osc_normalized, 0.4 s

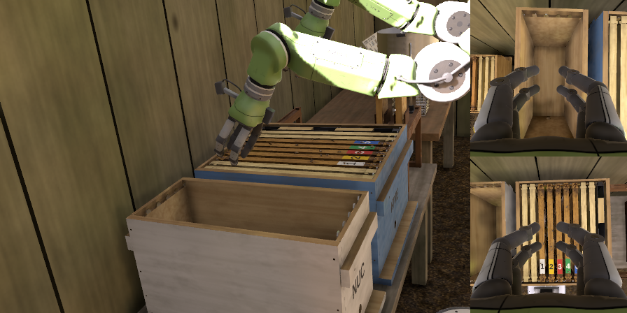R 548 -52 1050, 50 0 -87, 0 -100 0, 25, tips 18 -21 147, 18 20 147, -18 21 147, -18 -21 147. L 575 291 936, 50 0 -87, 0 -100 0, 30, tips 18 23 147, 18 -23 146, -18 -23 147, -18 23 146. Base. Camera 72 1151 1276, 47 -82 -33, -88 -46 -13

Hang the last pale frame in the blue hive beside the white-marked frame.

[0.001, -0.004, 0.008, 0.000, 0.000, 0.000, 0.60, 0.000, 0.000, 0.000, 0.000, 0.000, 0.000, 0.000, 0.000, 0.000, 0.000, 0.000, 0.000, 0.000, 0.000, 0.000, 0.000, 0.000, 0.000, 0.53, 0.000, 0.000, 0.000, 0.000, 0.000, 0.000, 0.000, 0.000, 0.000, 0.000, 0.000, 0.000, 0.000, 0.000, 0.000]
